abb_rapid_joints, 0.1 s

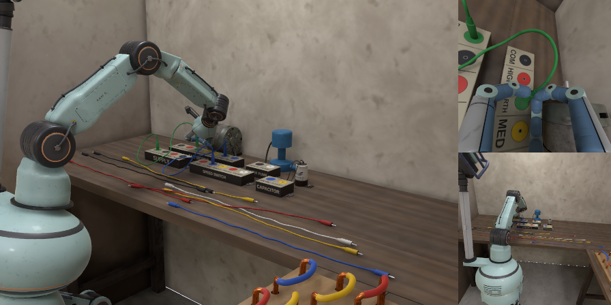R joints 8 38 80 66 58 -32, 635 95 69, 30 72 -63, 94 -34 7, 5, tips 0 -15 133, 6 5 132, -6 7 132. Torso joints 134. Base. Camera -760 -1315 560, 72 64 -26, 66 -75 -1
MoveAbsJ [8.4,37.8,79.6,66.0,57.8,-31.6], vmax, fine, tool0;
g_MoveTo 5.5;
Set_thumb [0.0,-15.2,133.1];
Set_index [5.5,5.1,131.7];
Set_middle [-6.0,7.4,132.0];
Set_torso [133.8];
Set_base [0.0,0.0,0.0];

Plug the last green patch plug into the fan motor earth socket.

MoveAbsJ [9.2,38.2,78.6,64.0,59.5,-30.6], vmax, fine, tool0;
g_MoveTo 0.0;
Set_thumb [0.0,-3.2,126.1];
Set_index [-5.3,-3.4,122.5];
Set_middle [2.7,-1.0,122.7];
